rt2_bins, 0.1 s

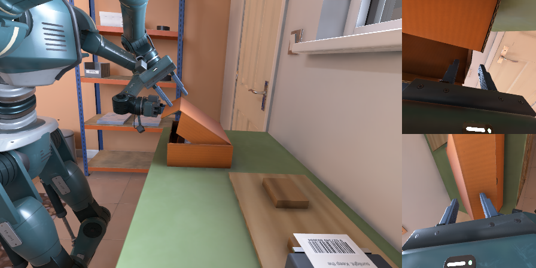R 442 27 179, 63 -2 -78, -78 -1 -63, 50. L 447 137 114, 100 0 -6, 0 100 -1, 45. Base. Camera 464 -734 299, 8 95 -30, 100 -6 7

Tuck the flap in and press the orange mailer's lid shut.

0 128 128 128 128 128 128 139 123 136 128 128 129 127 151 128 128 128
